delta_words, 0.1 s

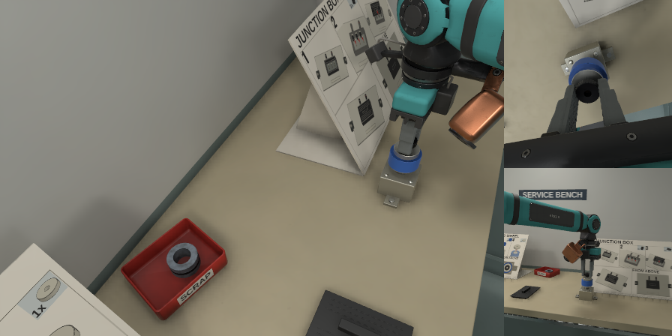R 215 447 478, 0 100 0, 59 0 81, 26. Camera 566, -8 71 70, 99 11 0

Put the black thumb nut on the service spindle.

R left 1 down 1 tipaway 0 close 9
